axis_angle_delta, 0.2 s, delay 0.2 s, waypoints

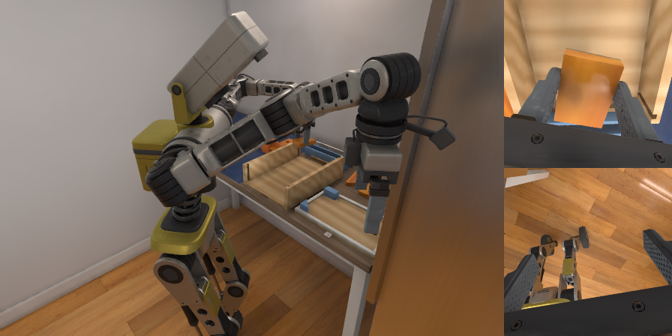R 452 -329 426, 0 0 -100, 0 -100 0, 110. L 332 440 182, 0 0 -100, -58 81 0, 55. Base. Camera 344 -782 748, -16 85 -50, 99 17 -4

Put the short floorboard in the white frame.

right position: 0.0 0.0 0.0
left position: -0.1 0.0 0.1; rotation: 0.38 0.48 -0.79 0.5; gripper: 4.4
base: 7.0 -0.8 -12.8
